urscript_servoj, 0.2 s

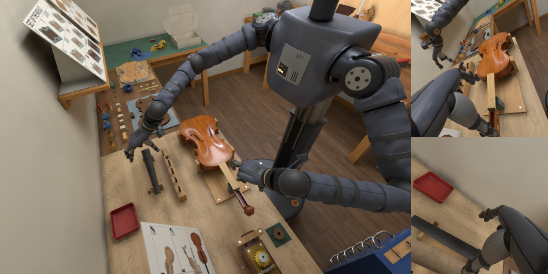R joints 68 21 -79 61 41 -56 53, 724 -133 960, 3 0 -100, 100 -4 3, 96, tips 15 -12 123, 24 105 124, 6 106 125, -10 40 72, -22 38 67. L joints 11 53 -18 117 90 -67 -42, 409 194 996, -1 -21 -98, -31 93 -20, 96, tips 15 12 123, 24 -105 124, 6 -106 125, -10 -40 66, -22 -39 60. Torso joints 808. Base. Camera 679 466 1610, -27 -63 -73, -89 44 -6
servoj([1.1937, 0.3669, -1.3754, 1.0703, 0.7166, -0.9795, 0.9203]) # right
rq_move(0) # right
set_thumb([0.015, -0.012, 0.123]) # right
set_index([0.024, 0.105, 0.124]) # right
set_middle([0.006, 0.106, 0.125]) # right
set_ring([-0.010, 0.040, 0.072]) # right
set_little([-0.022, 0.038, 0.067]) # right
servoj([0.1833, 0.9240, -0.3071, 2.0359, 1.5646, -1.1737, -0.7333]) # left
rq_move(0) # left
set_thumb([0.015, 0.012, 0.123]) # left
set_index([0.024, -0.105, 0.124]) # left
set_middle([0.006, -0.106, 0.125]) # left
set_ring([-0.010, -0.040, 0.066]) # left
set_little([-0.022, -0.039, 0.060]) # left
set_torso([0.808])
set_base([0.000, 0.000, 0.0000])

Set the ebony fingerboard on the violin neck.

set_thumb([0.015, -0.011, 0.124]) # right
set_index([0.024, 0.102, 0.125]) # right
set_middle([0.006, 0.105, 0.125]) # right
set_ring([-0.010, 0.040, 0.068]) # right
set_little([-0.022, 0.039, 0.061]) # right
set_thumb([0.015, 0.011, 0.124]) # left
set_index([0.024, -0.102, 0.125]) # left
set_middle([0.006, -0.105, 0.125]) # left
set_ring([-0.010, -0.041, 0.066]) # left
set_little([-0.021, -0.039, 0.060]) # left
